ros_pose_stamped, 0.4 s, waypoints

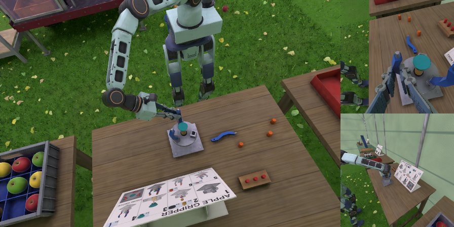R 554 -226 1020, 7 72 -69, 100 -2 7, 13. Base. Camera 958 -259 1725, -51 2 -86, 23 96 -12
pose: {position: {x: 0.5543, y: -0.2257, z: 1.0203}, orientation: {x: -0.647, y: -0.654, z: -0.304, w: 0.249}}
gripper: {position: 0.0129}
base: {forward: 0.0000, left: 0.0000, turn_left: 0.000}

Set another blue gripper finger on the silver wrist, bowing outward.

pose: {position: {x: 0.5539, y: -0.2267, z: 1.0213}, orientation: {x: -0.648, y: -0.654, z: -0.301, w: 0.248}}
gripper: {position: 0.0241}
